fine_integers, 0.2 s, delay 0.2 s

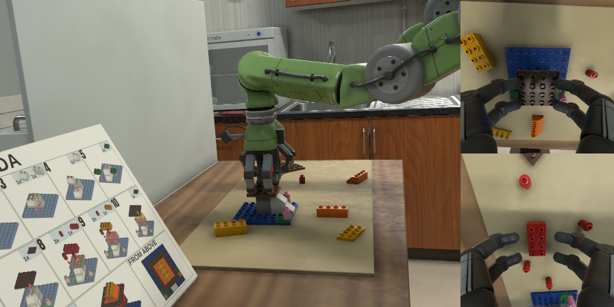R 591 -212 38, 0 1 -100, -100 -4 0, 50, tips 18 -33 132, 18 33 132, -18 33 132, -18 -33 132. L 536 18 64, 0 0 -100, 8 -100 0, 47, tips 18 32 133, 18 -31 131, -18 -32 131, -18 33 131. Base. Camera 234 1015 366, 35 -92 -20, -94 -34 -8
59148,-21154,3789,-22582,21796,64,4958,1840,-3293,13220,1842,3265,13206,-1842,3293,13230,-1842,-3268,13199,53555,1849,6397,31362,1312,1,4678,1844,3193,13287,1842,-3085,13116,-1842,-3207,13104,-1842,3255,13137,0,0,0

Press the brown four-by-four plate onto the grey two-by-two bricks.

59126,-21157,3784,-22586,21797,50,4967,1841,-3288,13233,1842,3323,13243,-1842,3319,13238,-1842,-3321,13241,53450,1871,6053,31356,1264,37,3232,1845,2951,13239,1842,-2527,12939,-1842,-2538,12957,-1842,2528,12938,-11,6,1
